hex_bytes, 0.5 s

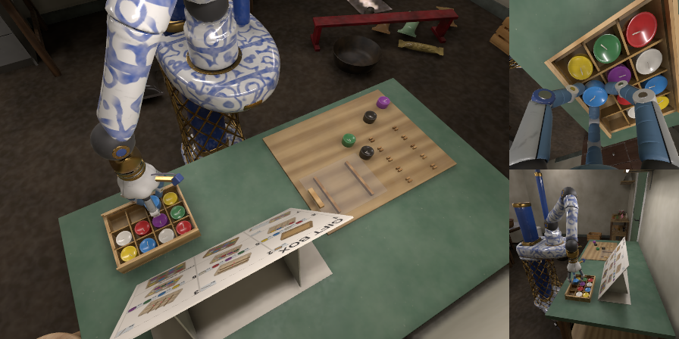R -262 681 324, -2 100 -2, -52 -2 -85, 35, tips 0 -24 146, 23 13 146, -21 13 147. Base. Camera 1511, 0 85 52, 100 0 0

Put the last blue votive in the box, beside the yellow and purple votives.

800800800800800800B148007AF8048328168067B6827807800800800
